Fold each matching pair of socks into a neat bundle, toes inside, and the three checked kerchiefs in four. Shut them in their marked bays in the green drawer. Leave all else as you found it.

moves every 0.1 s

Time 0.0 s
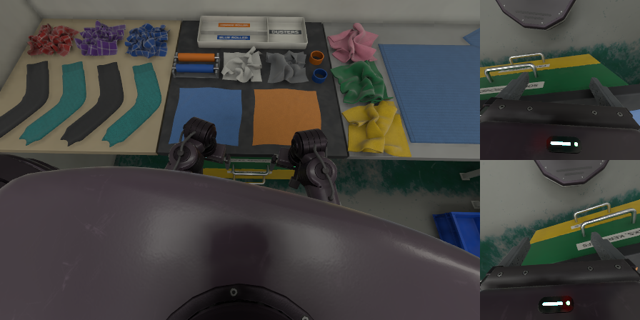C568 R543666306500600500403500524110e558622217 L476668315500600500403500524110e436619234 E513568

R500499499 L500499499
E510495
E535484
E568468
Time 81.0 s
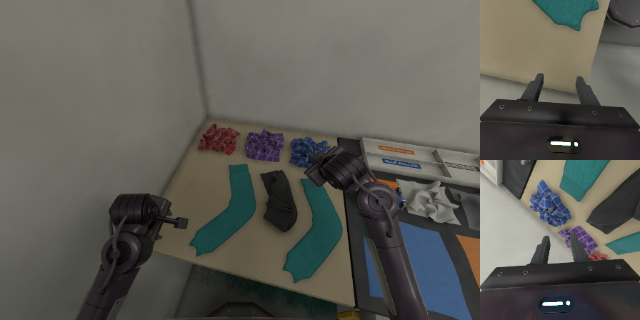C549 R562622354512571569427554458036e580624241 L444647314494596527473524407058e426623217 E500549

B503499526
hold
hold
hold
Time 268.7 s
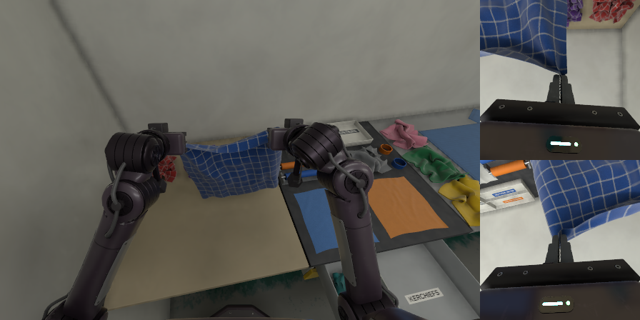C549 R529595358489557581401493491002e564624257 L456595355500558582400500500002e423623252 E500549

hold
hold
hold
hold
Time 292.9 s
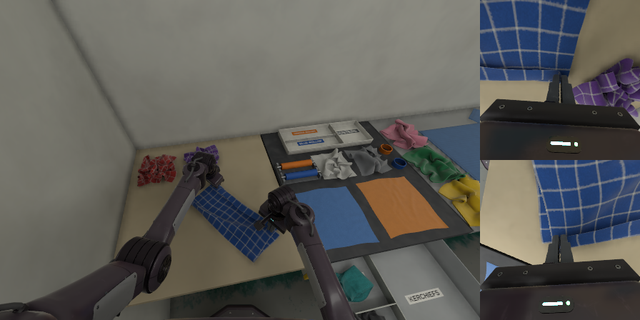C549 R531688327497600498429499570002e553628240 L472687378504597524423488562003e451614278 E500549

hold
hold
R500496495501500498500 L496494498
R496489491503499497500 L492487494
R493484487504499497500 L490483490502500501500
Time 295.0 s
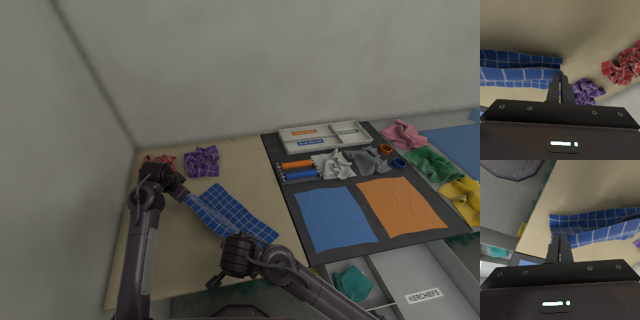C549 R504660296509595529425488566002e578625241 L447660349505595530422485561003e450627244 E500549

R507502502499501500500 L504501505
R515506512497500500500 L512504515
R518507516496500500500 L514505518
R518507515496501501500 L515505517
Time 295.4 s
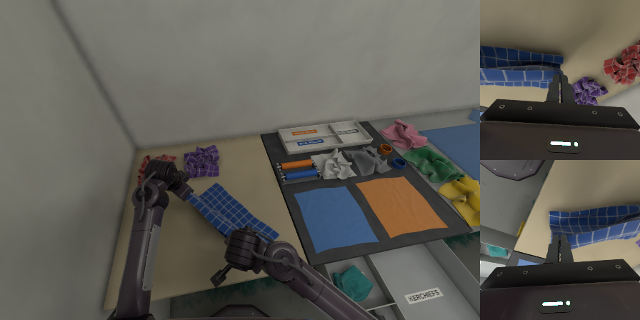C549 R508662300509596526425489566002e577625237 L451662353505595530422485561003e448627248 E500549

R517506514497501501500 L515505517501500501500
R517509513497500500500 L514508516
R517515514495500501500 L513513516500500501500
R516519514494500501500 L512517516
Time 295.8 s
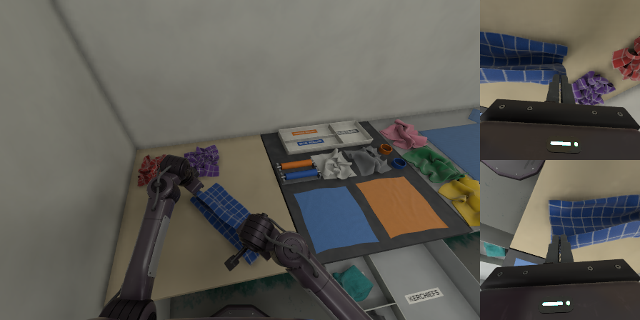C549 R515666307506598520426491566002e573626232 L458666360505595529423485561002e446626255 E500549

R516519513494500501500 L511518516499500501500
R516519514494501501500 L512518515
R516519513494501501500 L513517515500500500500
R515519512494500502500 L511517514499500500500
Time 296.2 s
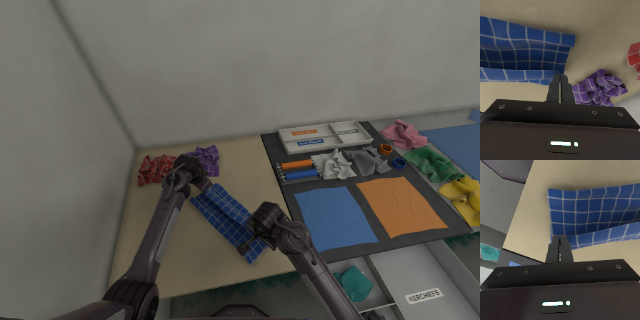C549 R521675314504599512426495567002e565627230 L464675366505596527423486562002e446623262 E500549

R514519510495500501500 L510517513499500501500
R513520509496500501500 L509517512499500501500
R512520509496500501500 L508517511499500501500
R511518508495501501500 L507516510e508491518
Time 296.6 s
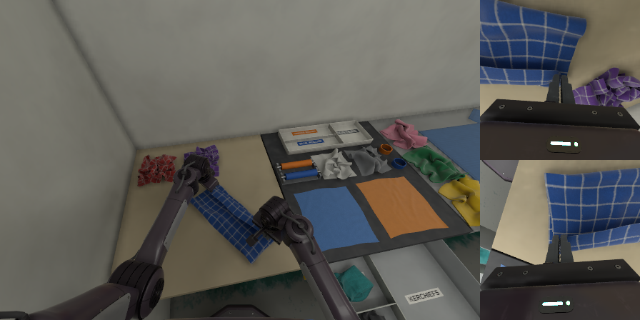C549 R526683319501600505426497567002e559628233 L469683371504597524423488563003e448620270 E500549

R510516506495501501500 L506514508500499501500
R507512503 L504509505
L500503503
R502501498499500499500
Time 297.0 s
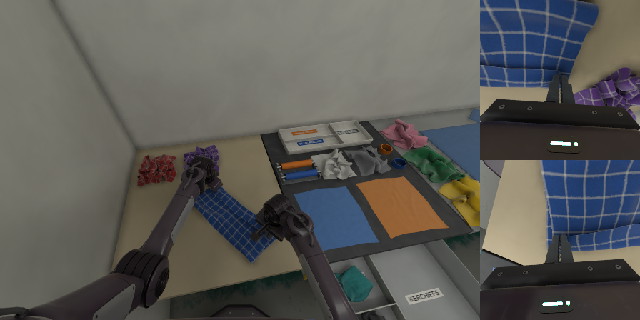C549 R528688321499600501426499568002e557628235 L471688373503597523422488562003e450618273 E500549

R502500497
hold
R502500498499500499514 L499499500501500500513
hold
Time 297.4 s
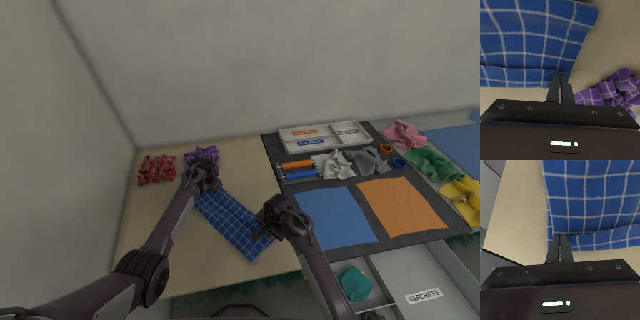C549 R528688321499600500426499567002e557628236 L471688374504597523422488562003e450618273 E500549

hold
hold
hold
L500499499
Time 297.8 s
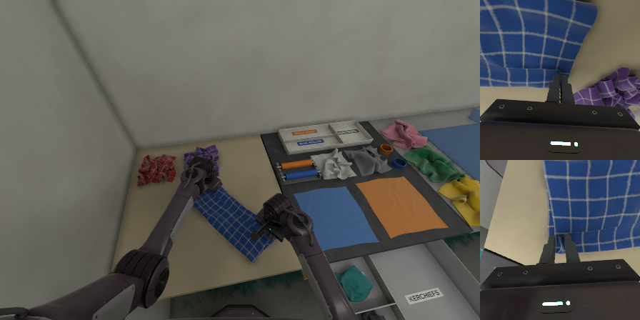C549 R529688321500600500426500567016e557628236 L471688374504597524422488562002e450618273 E500549

hold
hold
hold
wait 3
R500502499501500500506 L498501498500500500506
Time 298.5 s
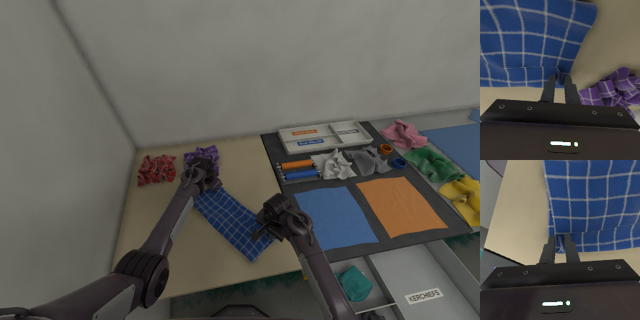C549 R529688321500600500426500567016e557628236 L471688374504597524422487562016e450618273 E500549

R500504500 L496503498
R500504500 L496504498
R499503501 L497503498
L498502498
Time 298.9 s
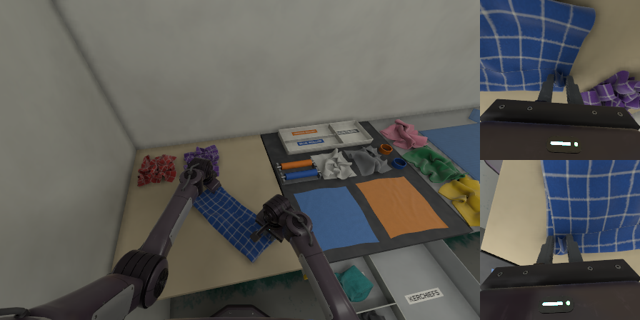C549 R529690321500600500426500567022e558628237 L469689374504597524422487562022e449618273 E500549

hold
hold
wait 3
R500500499500500500497 L499499499500500500497
hold
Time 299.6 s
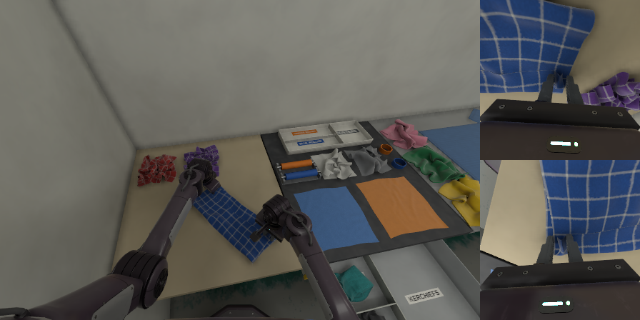C549 R528691321500600500426500567022e558628237 L469690373504597524422488562022e449618273 E500549

R500499499
hold
R500499499500500500497 L500499499500500500497
hold
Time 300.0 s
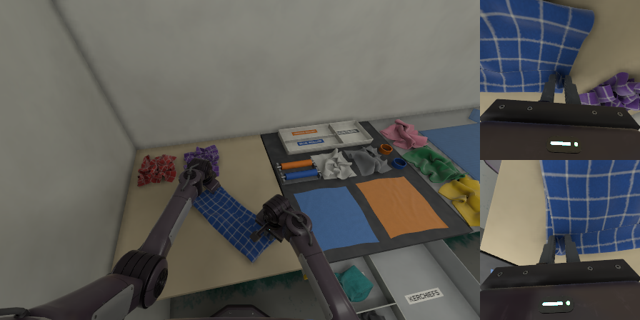C549 R528690321500600500426500567016e558628237 L469690373503597524422488562016e449618273 E500549

R500500499500500500497 L500499499500500500497
hold
R500499499500500500497 L500499499500500500497
hold
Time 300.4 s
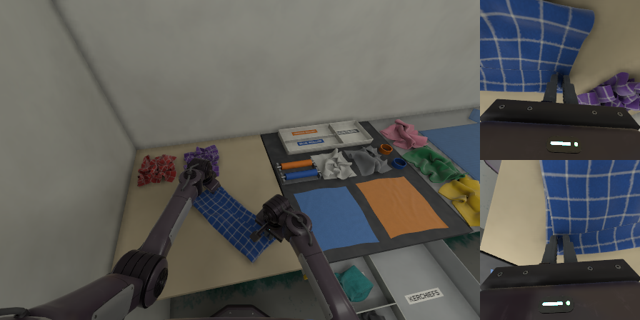C549 R528690321500600500426500567010e558628237 L469690373504597524422488562010e449618273 E500549

R500499499500500500497 L500499499500500500497
hold
R501500498500500500497
hold
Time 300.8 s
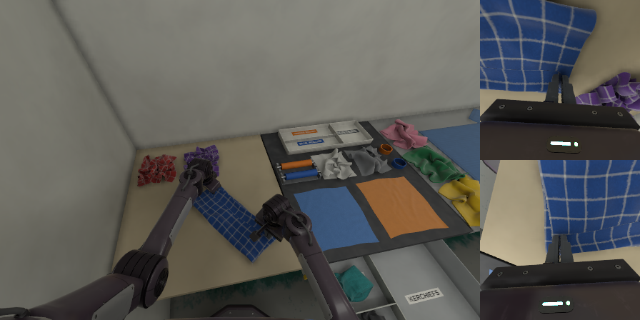C549 R528690322499600501426499567002e557628237 L469690373504597523423488562005e450618273 E500549

L498498500
hold
hold
R502500498499501499507
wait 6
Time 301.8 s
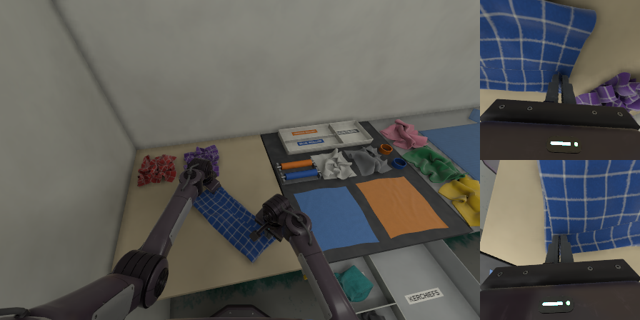C549 R528690322499600501426499568002e557628237 L469690373504597523423488562005e450618273 E500549

R499486494499500499504 L495484496501500501497
R494472491500500500500 L492470492502500501500
R488469490503499500500 L486468490505499501500
R484472490506497500500 L480472490508499501504
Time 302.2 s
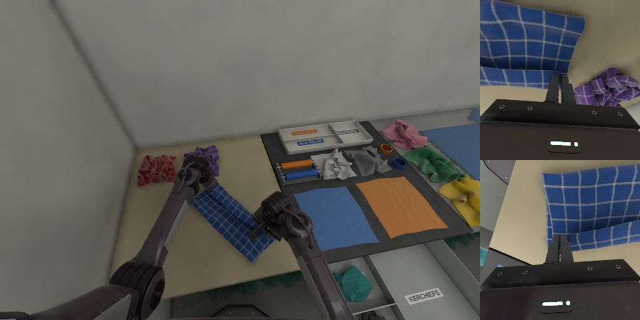C549 R525681319499600503426497567002e555628233 L466680370503596526422486561003e447621266 E500549

R483474491507497500500 L478474490510499501504
R484475491507497500500 L477474491511498501500
R484474491507497501500 L477473492511498501500
R483474491507497501500e505500498 L477473492511499501500
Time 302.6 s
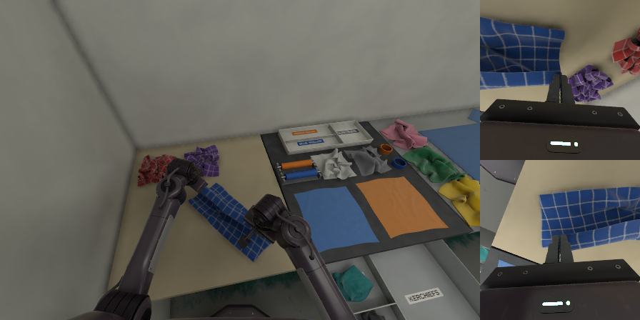C549 R517670317497599514423489562002e560628230 L457669366502592540421477557002e442625255 E500549

R483474491507497500500 L477473491511498501500
R484474491507497500500 L477473491511498502500
R484474491507497501500 L477473491511498502500
R483474491507497501500 L477472491511498501500
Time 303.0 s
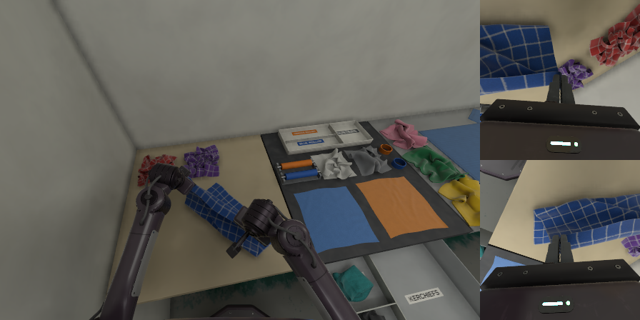C549 R509658314494597526420480557002e564627231 L449658362500584554421467551002e439627244 E500549

R483474491507497500500 L477472491511498501500
R484474491508497500500 L477472491511498502500
R484473491508497500500 L477473491511498502500
R483473491507497501500 L477472491511498501500
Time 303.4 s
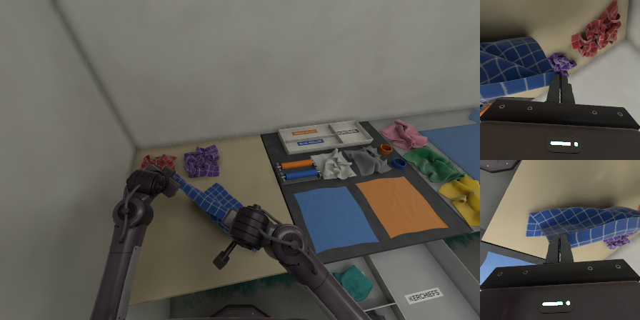C549 R500647311492593537418473550002e570627238 L439647358498575566420459544002e438628234 E500549

R483473491507497501500 L477472491511498501500
R483473491507497500500 L477472490511498502500
R484473491507497500500 L477472490511498502500
R483473491507497500500e493498519 L476471490511498502500e513499489
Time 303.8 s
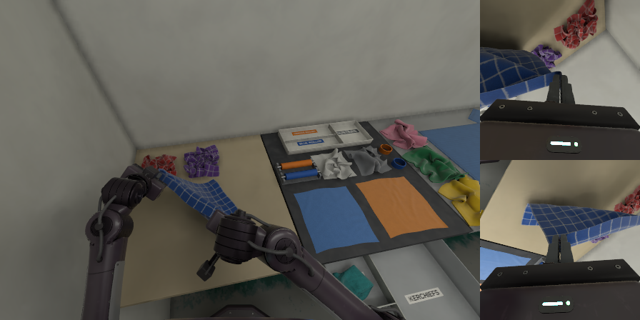C549 R492635308488588547416466543002e570626247 L430635354496565576420453536002e442627227 E500549

R483473491508497500500e490498519 L477471490511498501500e515499491
R483473491508497501500e489497520 L477471490511498501500
R483473491507497501500 L477472490511498502500
R485474491507497500500 L478474491510498502500
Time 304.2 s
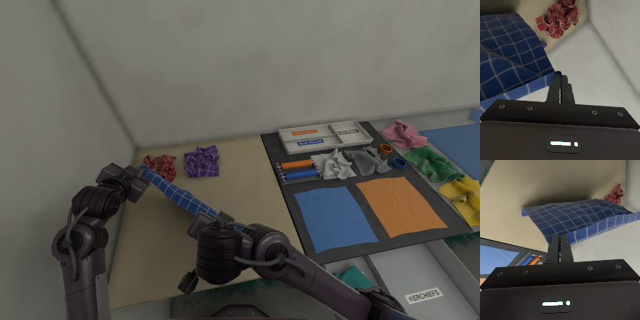C549 R484624305484581556415460534002e566624256 L421624350494552585420447527002e447627223 E500549

R491483493 L485483494507499501500
hold
L497497500
hold
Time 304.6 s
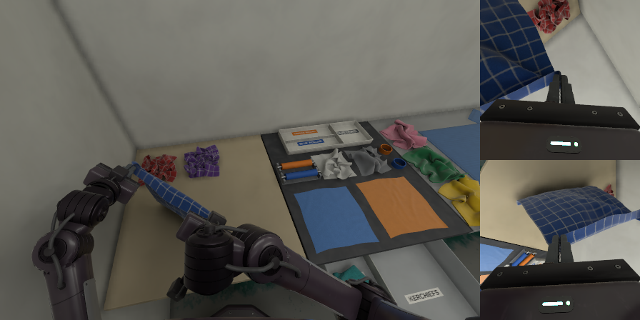C549 R481619304483579559414459531002e564624259 L418620348493548588420445524002e448627223 E500549

hold
hold
R503497498 L498496499
R503490498e501491500 L498489500e501491500
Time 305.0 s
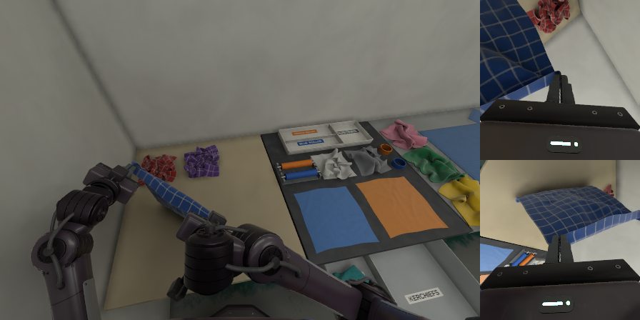C549 R481619304483579559414459531002e563624259 L418619348493548588420445524002e447627223 E500549

R503482498e501482500 L498481500e501482501
R503476498e499479499 L498475500e499478502
R503474497e496480497 L498472500e497480504
R503476497e498480498 L497474500e498480502
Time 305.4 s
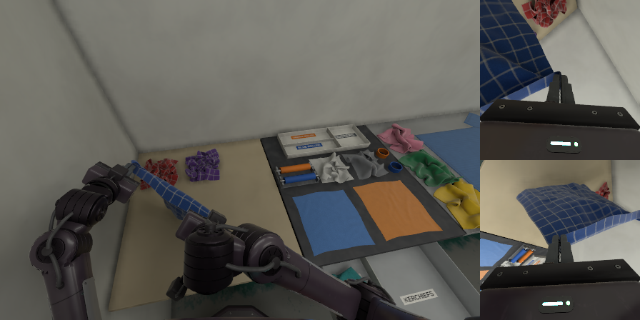C549 R481618303483579559414459531002e562624259 L418618348493548588420445524002e447627224 E500549

R503478498e499480499 L497477500e499480501
R503480498e500480499 L498479500e499480500
R503484498e503480500 L498483500e500479497
Re504486500 Le500486496
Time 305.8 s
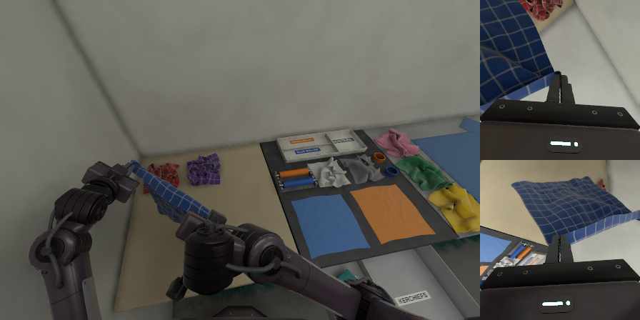C549 R481618303483579559414459531002e563624259 L418619348493548588420445524002e448627223 E500549

hold
hold
hold
hold
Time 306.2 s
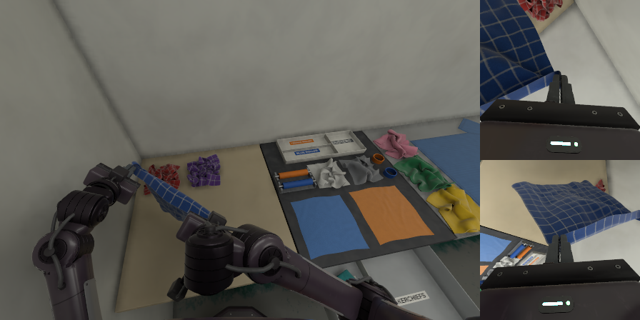C549 R481620303483579559414459531002e564624259 L418620348493548588420445524002e448627223 E500549

hold
B496498495
B486494481
B475490466
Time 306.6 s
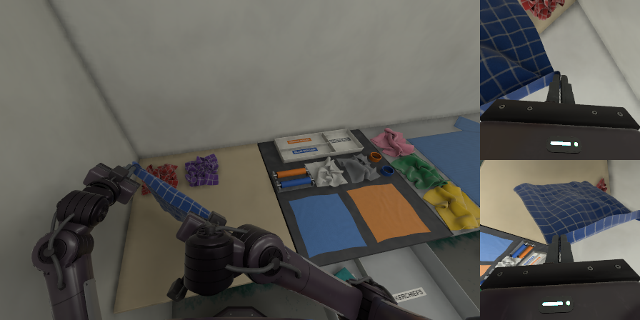C549 R481620303483579558414459531002e565624258 L419620347494548587419446524002e449626221 E500549

R507497493501500500500 B470488458
B473489463
B484493479
hold
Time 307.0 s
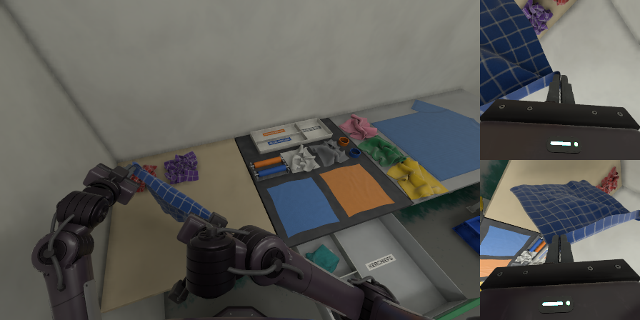C548 R480619304482578560415457530002e562624263 L418618349493547588420445523002e446627225 E500549

R495503508
hold
hold
hold
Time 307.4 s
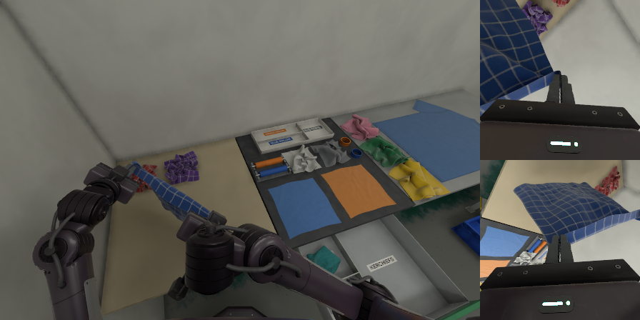C549 R481620303483579559414459531002e565623258 L419621348494548587419446524002e449627221 E500549

hold
hold
L497499501
hold
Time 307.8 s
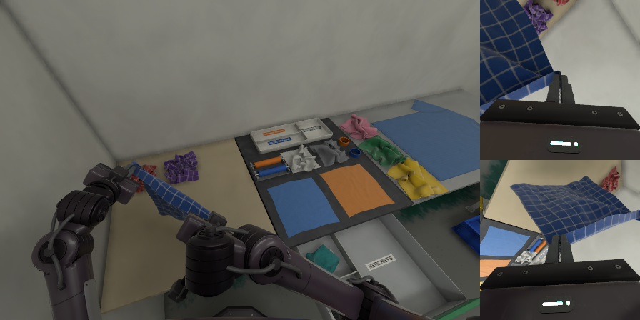C549 R481619304482579559415458530002e564624261 L418619348493548588420445524002e447627223 E500549

R500500501500500500500 L499500501500500500500
L501499498
hold
hold
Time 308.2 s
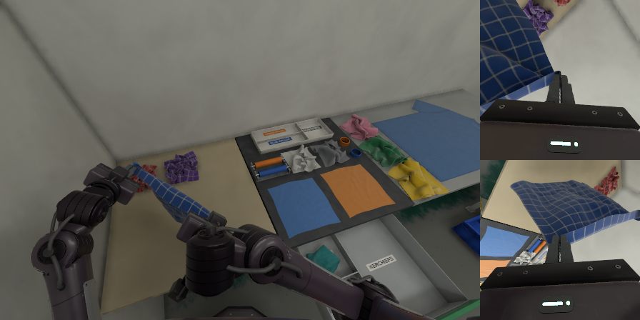C549 R481619303482579559415458530002e565623260 L419620348494548588420446524002e448627222 E500549

hold
R501500499
hold
hold
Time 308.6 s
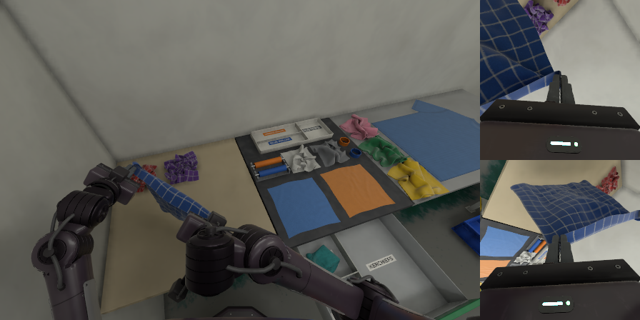C549 R481620304482579559415458530002e565623260 L419620348494548588420446524002e448627222 E500549

R502499498
hold
hold
hold
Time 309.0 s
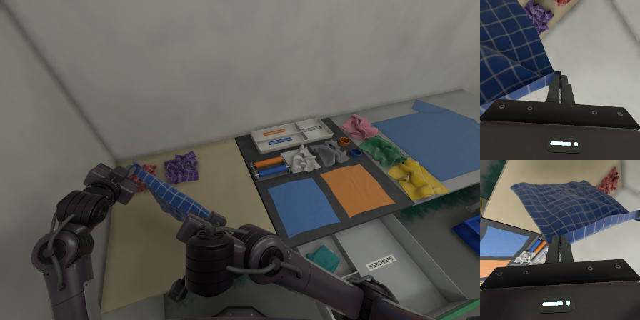C549 R481619303482579559415458530002e564623260 L419620348494548588420446524002e448627222 E500549

L499499500
hold
hold
hold
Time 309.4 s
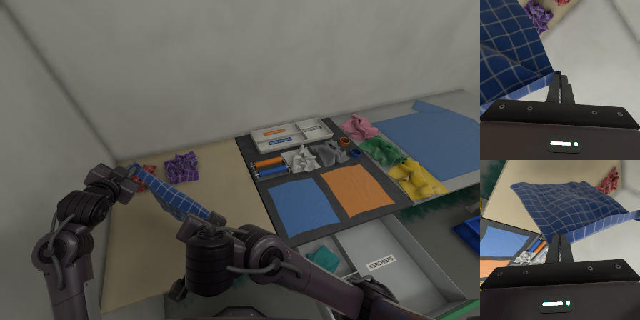C549 R481619303482579559415458530002e565623260 L419620348494548588420446524002e448627222 E500549

hold
hold
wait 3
R503503500500500498500 L500502501498499496500
R504507502499500496500 L500506503496499492500
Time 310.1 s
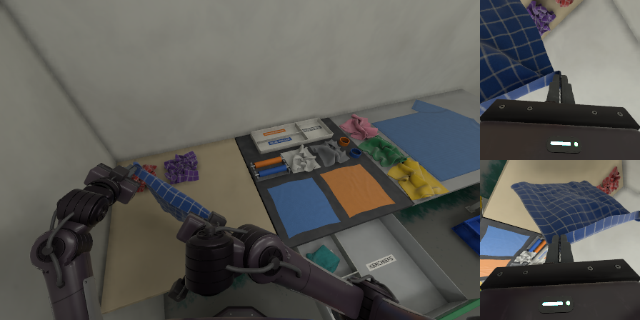C549 R481621304483579559414459530002e565623260 L419621348496550586417450525002e448627224 E500549

R504508504499500496500 L501507505495500490500
R504508504499501496500 L501508505495500490500
R504508504499501496500 L501508504495500490500
R504508503499500496500 L501507503495500489500
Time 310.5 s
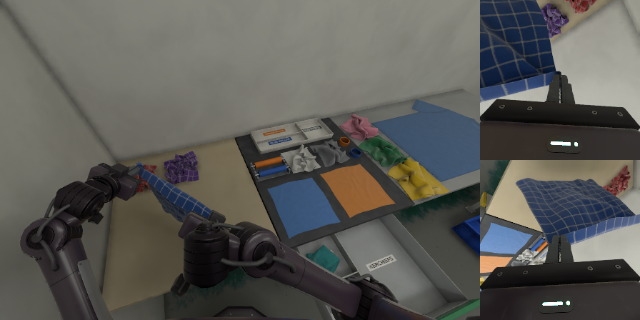C549 R482624306488581558412465531002e564623260 L420625350504557582411465529002e448628234 E500549

R504508503500500496500 L501507503495499489500
R505509504500500495500 L502508504495499490500
R508513507499500494500 L506512508494500493500
R510517511499501492500 L509516512493499496500
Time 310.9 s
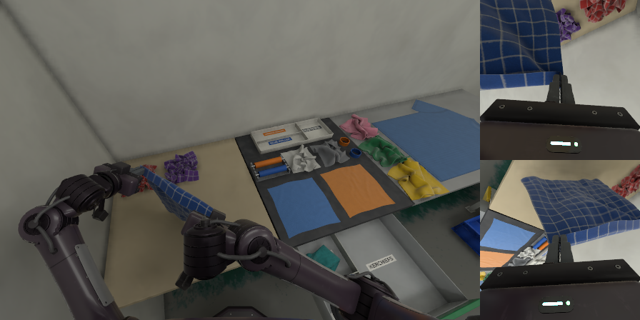C549 R484629309494582557409472531002e565623261 L421630353511563577407480530002e447628244 E500549

R512518513500501491500 L510517513493498498500
R512518513500500491500 L510517513494498498500
R512518512500500492500 L510517513494499498500
R512519513500500492500 L511517513495499498500
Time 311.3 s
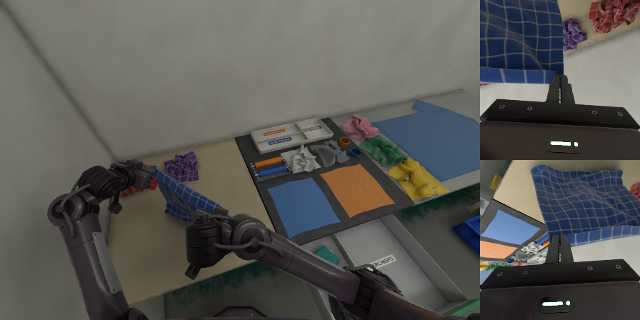C549 R488638315505582557407483532002e566622264 L426638360512570571406486530002e446627247 E500549

R513520515499500494500 L512518515496499499500
R515521517498500497500 L513520517
R516522519498500499500 L514520518499500500500
R517522519498501499500 L514520518499500500500
